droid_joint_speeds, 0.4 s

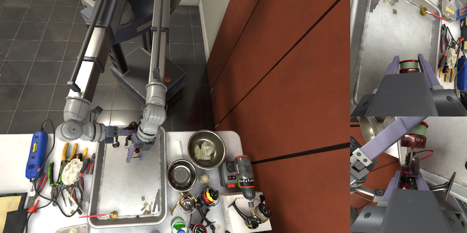R joints 51 139 129 44 -103 2, 564 -545 104, 38 61 -70, -59 -42 -69, 36. L joints -48 225 229 24 -59 17, 641 -613 84, 8 -61 -78, -44 -73 52, 45. Torso joints 523. Camera 787 -590 768, -21 31 -93, 73 68 6

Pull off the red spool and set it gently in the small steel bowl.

[0.01, -0.004, -0.004, 0.01, 0.00, -0.01, 1.00, 0.00, 0.006, 0.006, -0.02, 0.01, -0.01, 0.55, -0.001]
